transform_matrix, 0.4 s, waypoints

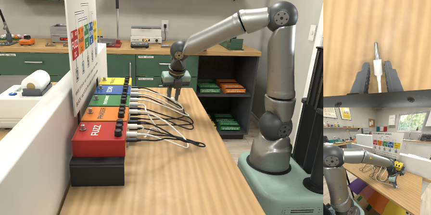R 398 -224 18, 5 -34 -94, -99 -17 0, 24. Camera 536 941 409, -7 -93 -35, -100 7 3
matrix: 0.156 -0.986 0.054 0.398 -0.927 -0.165 -0.336 -0.224 0.340 0.003 -0.940 0.018; gripper: 0.024

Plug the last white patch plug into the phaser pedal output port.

matrix: 0.156 -0.986 0.054 0.398 -0.927 -0.166 -0.336 -0.224 0.341 0.002 -0.940 0.018; gripper: 0.000
